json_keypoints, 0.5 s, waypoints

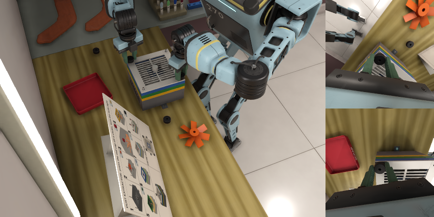R 479 -168 143, 0 -1 -100, -99 12 0, 31. L 379 39 143, 0 0 -100, 99 17 0, 31. Base. Camera 1068 720 1240, -39 -44 -81, -76 65 0
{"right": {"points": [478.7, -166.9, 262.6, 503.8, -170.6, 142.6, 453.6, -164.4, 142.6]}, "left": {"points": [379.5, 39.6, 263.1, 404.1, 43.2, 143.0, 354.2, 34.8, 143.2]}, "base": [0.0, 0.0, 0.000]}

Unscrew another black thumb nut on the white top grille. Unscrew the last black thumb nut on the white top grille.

{"right": {"points": [478.8, -166.4, 262.4, 488.7, -167.7, 142.5, 468.8, -166.5, 142.4]}, "left": {"points": [380.1, 39.7, 262.6, 389.8, 41.5, 142.6, 369.7, 36.8, 142.7]}, "base": [-0.1, 0.2, 0.000]}
